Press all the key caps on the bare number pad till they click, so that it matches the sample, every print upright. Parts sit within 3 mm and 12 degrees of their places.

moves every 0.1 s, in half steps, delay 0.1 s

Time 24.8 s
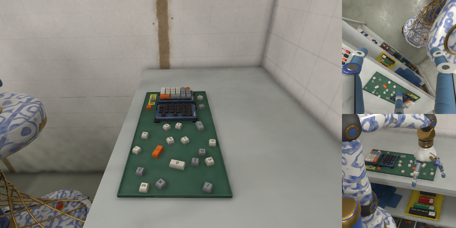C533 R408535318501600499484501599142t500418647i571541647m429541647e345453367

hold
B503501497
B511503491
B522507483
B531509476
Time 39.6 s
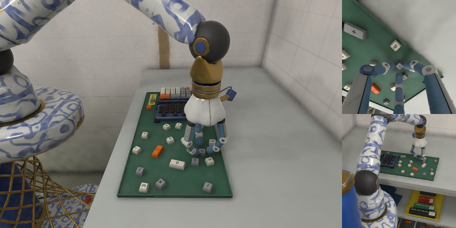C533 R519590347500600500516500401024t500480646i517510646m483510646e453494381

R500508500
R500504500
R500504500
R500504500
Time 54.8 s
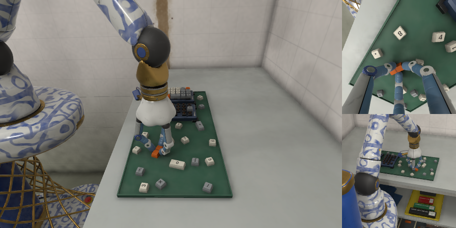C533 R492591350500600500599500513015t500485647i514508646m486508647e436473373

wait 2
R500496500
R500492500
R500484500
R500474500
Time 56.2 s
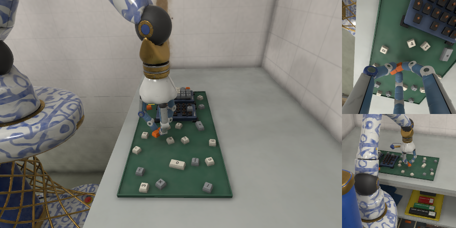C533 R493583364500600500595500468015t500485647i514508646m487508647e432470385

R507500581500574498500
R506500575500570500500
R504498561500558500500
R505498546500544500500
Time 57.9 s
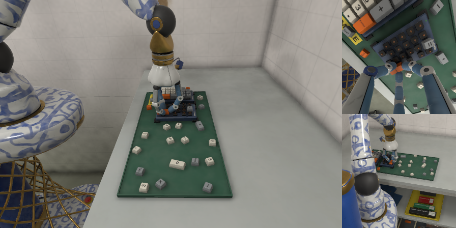C533 R495585387500600501549501413015t500485647i514508646m487508647e431473399

hold
Rt500502499i499500500m502498499
Rt500501500i499500500m501500500
Rt500499500i501500500m499500500
Rt500498500i502501500m499501500
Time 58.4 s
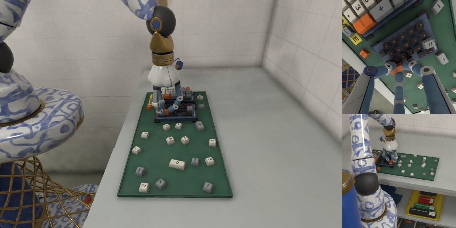C533 R495585387500600501549501413016t500485647i514508646m486509647e431473399

Rt500497500i502501500m498501500
Ri502501500
Rt500498500i501500500
hold
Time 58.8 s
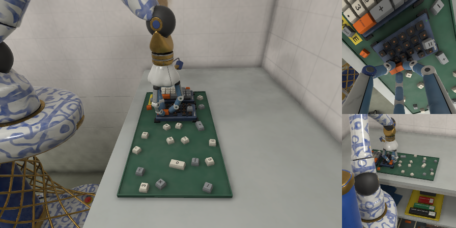C533 R495585387500600501549501413022t500481647i516509646m484510647e431473399

R500496498
R500490498
R500486500
R500484502i500501501
R500488500
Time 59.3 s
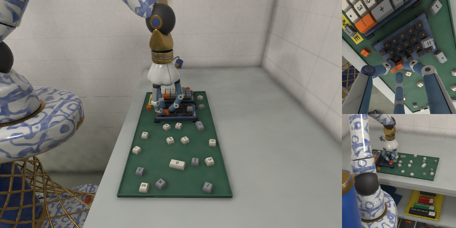C533 R495583387500600501549501413022t500481647i516509646m484510647e430472399

hold
hold
hold
R492500500t500506500i495497500m505496500
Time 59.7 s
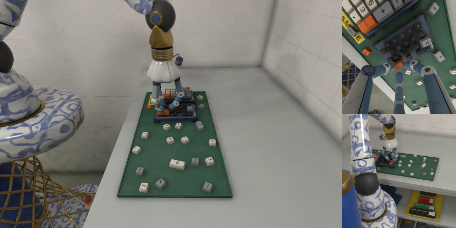C533 R495582387500600501549501413022t500481647i517510647m484510647e429472399

R488500501
R492500500t500506499i495496499m505496499
Rt500506499i494496499m506496499
R500502500t500505500m505497500
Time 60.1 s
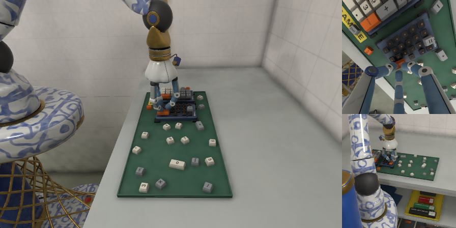C533 R493582387500600501549501413009t500488646i511506647m489506647e428471399

Rt500504500i496498500m505498500
R500502500t500504500i496498500m505497500
R500506498t500505500i496498500
R500510498t500502499i497499499m503498498
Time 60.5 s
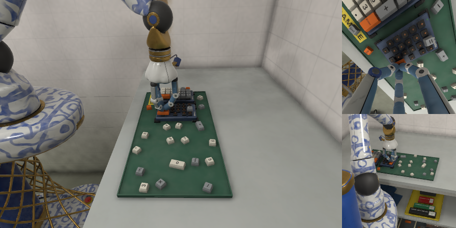C533 R493583387500600501549501413000t500492647i507504647m494504648e429471399

R500514500t500505498i494497497m507496497
R500516500t500509495i489494493m512493493
R499516502t500513494i485491491m516491490
R499516502m516491490
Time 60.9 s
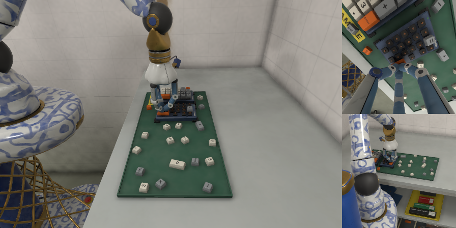C533 R493583387500600501549500413000t500493647i506503647m495503647e429471399

Rt500512494i485492491
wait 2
R500506502t500509495i488493492m513492492
R500496500t500497498i499500497m501499497
R502492493t500486499i512507499m487507499
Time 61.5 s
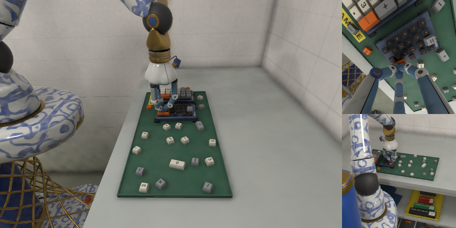C533 R493583387500600501549501413000t500493647i506504646m494503647e429471399

R505490478500504500500t500482500i516510500m483510500
R513494452500508500500t500484501
R519498424500512500500i509505501
R525500397500516500500
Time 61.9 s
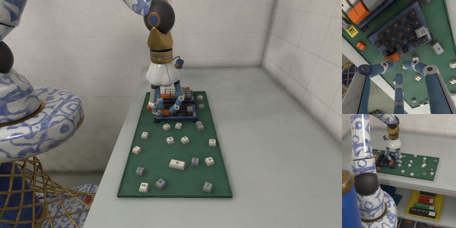C533 R496582377500600501544501410034t500474646i521513646m479512647e431472395

R529500380500520500500
R531500373498520500500
R530500378498520499500
R526502395500518498500e537532458
